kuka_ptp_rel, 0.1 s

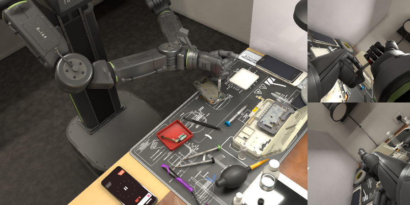R joints 51 4 -89 76 131 48 12, 563 189 161, 40 92 -2, 92 -40 5, 0, tips 46 84 65, 19 39 47, 4 38 45, -11 35 39, -24 36 54. L joints 0 21 -30 97 102 29 7, 549 135 86, 79 -62 0, -62 -79 0, 0, tips 15 -28 91, 16 -45 93, 6 -36 56, -8 -34 50, -18 -33 46. Torso joints 704. Base. Camera 937 -415 763, -53 39 -75, 69 72 -11

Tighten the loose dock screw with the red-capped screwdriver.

; hold
